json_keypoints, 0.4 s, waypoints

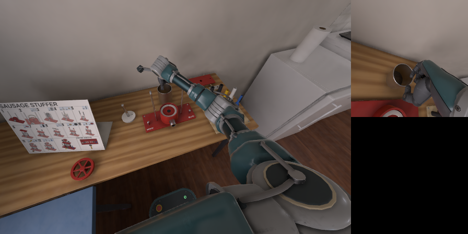R 701 -151 162, -4 2 -100, 92 -39 -5, 13, tips 17 28 107, 17 67 107, 6 44 74, -10 40 66, -22 39 59. Base. Camera 122 -27 699, 53 -18 -83, -33 -94 0
{"arm": {"points": [706.6, -153.3, 282.1, 686.3, -144.1, 163.1, 716.3, -156.9, 161.4], "thumb": [17.1, 27.6, 106.6], "index": [17.4, 66.8, 107.4], "middle": [6.3, 43.5, 73.8], "ring": [-9.7, 40.2, 66.0], "little": [-21.7, 38.8, 59.1]}, "base": [0.0, 0.0, 0.000]}

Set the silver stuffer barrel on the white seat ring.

{"arm": {"points": [746.7, -159.9, 259.3, 731.4, -151.9, 139.4, 760.0, -168.5, 139.2], "thumb": [17.1, 26.6, 106.5], "index": [17.4, 66.7, 107.4], "middle": [6.3, 43.6, 74.0], "ring": [-9.8, 39.8, 65.9], "little": [-21.4, 38.9, 58.9]}, "base": [-0.1, -0.1, 0.000]}
